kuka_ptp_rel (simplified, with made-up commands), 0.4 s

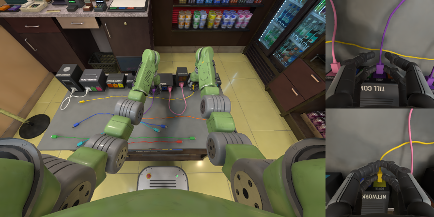R joints 2 39 31 31 134 128 39, 659 -220 43, -2 0 -100, -5 100 0, 0, tips 18 -3 146, 18 6 147, -18 10 146, -18 -11 146. L joints -14 36 32 35 131 134 57, 627 61 44, -4 0 -100, -5 100 0, 20, tips 18 18 146, 18 -18 146, -18 -13 146, -18 15 146. Torso joints 651. Base. Head 0 58. Camera 101 -1 671, 53 0 -85, 0 -100 0

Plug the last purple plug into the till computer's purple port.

R: PTP_REL {A1 -0.11, A2 4.35, A3 -4.24, A4 -1.84, A5 1.61, A6 -2.63, A7 1.73}
L: PTP_REL {A1 0.24, A2 3.79, A3 -3.38, A4 -1.71, A5 1.41, A6 -2.09, A7 1.16}
L: GRIP(20.0)
SET_base({forward -0.3, left 0.0, turn_left -0.01})
